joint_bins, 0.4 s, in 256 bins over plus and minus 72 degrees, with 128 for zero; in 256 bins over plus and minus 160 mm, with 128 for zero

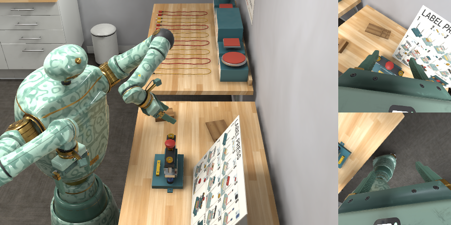R joints 125 64 -85 124 -115 137 -167, 359 -278 1143, 0 0 -100, 0 -100 0, 110. L joints 139 25 -110 125 143 -134 11, 429 191 1135, 43 56 -71, 79 -61 0, 83. Torso joints 300. Base. Camera 1171 -887 2147, -45 65 -61, 84 55 -3

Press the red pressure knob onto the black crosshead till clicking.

128 128 128 128 128 128 128 255 136 129 129 123 136 126 122 193 128 128 128 128
